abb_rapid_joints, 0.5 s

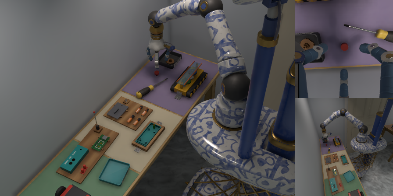R joints 47 54 37 82 -35 57 -58, 557 -217 860, -1 1 -100, 55 84 0, 72, tips 0 -44 147, 38 22 147, -38 22 147. Torso joints 530. Base. Camera -288 1042 2102, 42 -57 -70, -84 -55 -6
MoveAbsJ [46.5,53.6,37.0,81.9,-34.9,57.2,-57.9], vmax, fine, tool0;
g_MoveTo 72.0;
Set_thumb [0.0,-44.4,146.7];
Set_index [37.7,22.1,146.7];
Set_middle [-37.8,22.2,147.0];
Set_torso [529.6];
Set_base [0.0,0.0,0.0];

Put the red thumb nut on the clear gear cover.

MoveAbsJ [45.7,59.1,38.0,79.5,-39.8,55.4,-64.4], vmax, fine, tool0;
g_MoveTo 71.6;
Set_thumb [0.0,-44.1,146.7];
Set_index [37.5,21.9,147.1];
Set_middle [-38.1,22.3,147.0];
Set_base [0.0,0.1,0.0];
